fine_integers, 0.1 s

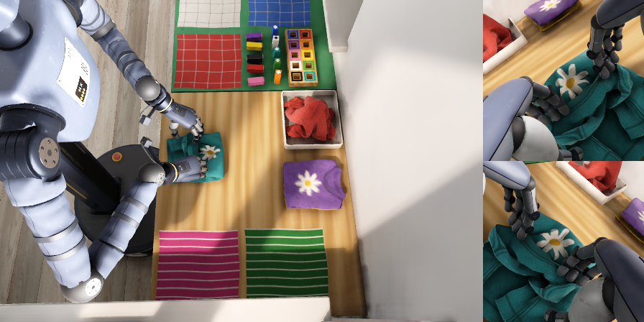R 337 -85 813, -8 20 -98, 93 38 0, 44, tips 15 17 124, 21 77 126, 4 76 125, -13 77 122, -28 79 109. L 327 26 813, -4 -20 -98, -98 20 0, 44, tips 15 -17 124, 21 -76 125, 4 -77 125, -12 -77 122, -28 -79 109. Base. Camera 488 -535 1985, 2 37 -93, 100 -3 1
33689,-8463,81315,-16528,-24554,-1774,4440,1520,1708,12397,2106,7659,12558,422,7637,12514,-1291,7710,12198,-2760,7890,10917,32662,2618,81324,18761,-23095,1995,4434,1535,-1704,12430,2068,-7611,12537,379,-7665,12489,-1208,-7688,12172,-2794,-7858,10906,0,0,0

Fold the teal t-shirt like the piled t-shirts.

34154,-8400,81853,-16478,-24385,-1360,4487,1524,1639,12441,2095,7719,12526,424,7621,12509,-1297,7728,12201,-2755,7908,10915,33170,2715,81863,18690,-22919,1546,4430,1528,-1665,12428,2047,-7624,12512,378,-7683,12477,-1204,-7694,12168,-2786,-7864,10903,0,0,-4
